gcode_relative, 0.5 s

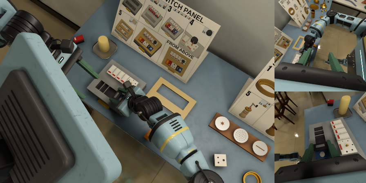R 477 25 74, 3 76 -65, 100 -4 0, 44. L 377 14 417, 6 -69 -72, -100 -8 0, 57. Base. Camera 247 -248 1082, 27 20 -94, 58 -82 -1

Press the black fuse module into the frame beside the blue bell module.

T1 G91 G1 X0.3 Y-0.2 Z-12.8 A0.0 B0.0 C0.0 S34.0
